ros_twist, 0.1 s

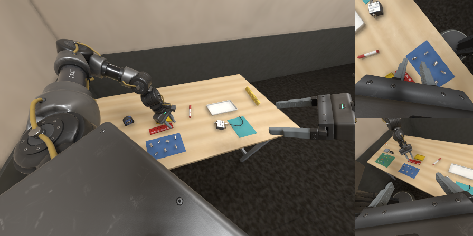R 459 -56 489, -2 79 -61, 100 2 -1, 110. L 417 319 194, 21 -37 -91, -98 -7 -20, 33. Camera 112 46 752, 50 38 -78, 60 -80 0

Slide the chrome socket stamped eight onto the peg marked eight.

right_twist: {linear: {x: 0.000, y: 0.000, z: 0.000}, angular: {x: 0.00, y: 0.00, z: 0.00}}
right_gripper: {position: 0.110}
left_twist: {linear: {x: -0.005, y: -0.096, z: -0.147}, angular: {x: 0.97, y: 0.11, z: -0.72}}
left_gripper: {position: 0.033}
